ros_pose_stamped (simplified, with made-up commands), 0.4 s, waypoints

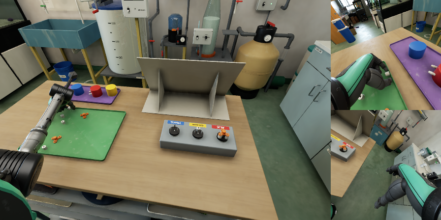R 381 -321 257, -1 0 -100, 100 0 -1, 96, tips 15 -12 123, 21 106 124, 4 106 125, -13 107 122, -28 104 102. L 535 670 20, 39 9 -92, 10 -99 -6, 14, tips 15 -26 124, 15 -66 126, 7 -44 74, -10 -40 66, -21 -39 60. Base. Head 17 39. Camera 102 25 532, 71 23 -66, 30 -96 -1
right_pose: {position: {x: 0.3809, y: -0.3212, z: 0.2571}, orientation: {x: -0.706, y: -0.709, z: 0.004, w: 0.003}}
right_gripper: {position: 0.0960}
right_thumb: {thumb_x: 0.0150, thumb_y: -0.0120, thumb_z: 0.1231}
right_index: {index_x: 0.0211, index_y: 0.1057, index_z: 0.1242}
right_middle: {middle_x: 0.0040, middle_y: 0.1062, middle_z: 0.1253}
right_ring: {ring_x: -0.0125, ring_y: 0.1067, ring_z: 0.1216}
right_little: {little_x: -0.0281, little_y: 0.1044, little_z: 0.1022}
left_pose: {position: {x: 0.5351, y: 0.6703, z: 0.0205}, orientation: {x: -0.978, y: -0.042, z: -0.200, w: 0.039}}
left_gripper: {position: 0.0137}
left_thumb: {thumb_x: 0.0152, thumb_y: -0.0263, thumb_z: 0.1245}
left_index: {index_x: 0.0151, index_y: -0.0663, index_z: 0.1258}
left_middle: {middle_x: 0.0065, middle_y: -0.0438, middle_z: 0.0739}
left_ring: {ring_x: -0.0097, ring_y: -0.0404, ring_z: 0.0660}
left_little: {little_x: -0.0213, little_y: -0.0394, little_z: 0.0596}
base: {forward: 0.0000, left: 0.0000, turn_left: 0.000}
head: {pan: 0.301, tilt: 0.681}

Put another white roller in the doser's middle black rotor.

right_pose: {position: {x: 0.3813, y: -0.3207, z: 0.2571}, orientation: {x: -0.706, y: -0.709, z: 0.004, w: 0.003}}
right_thumb: {thumb_x: 0.0149, thumb_y: -0.0119, thumb_z: 0.1231}
left_pose: {position: {x: 0.5352, y: 0.6707, z: 0.0197}, orientation: {x: -0.978, y: -0.042, z: -0.200, w: 0.040}}
left_gripper: {position: 0.0020}
left_thumb: {thumb_x: 0.0153, thumb_y: -0.0333, thumb_z: 0.1248}
left_index: {index_x: 0.0163, index_y: -0.0567, index_z: 0.1258}
left_middle: {middle_x: 0.0064, middle_y: -0.0440, middle_z: 0.0736}
left_ring: {ring_x: -0.0098, ring_y: -0.0404, ring_z: 0.0654}
left_little: {little_x: -0.0210, little_y: -0.0394, little_z: 0.0596}
base: {forward: 0.0001, left: 0.0000, turn_left: 0.000}
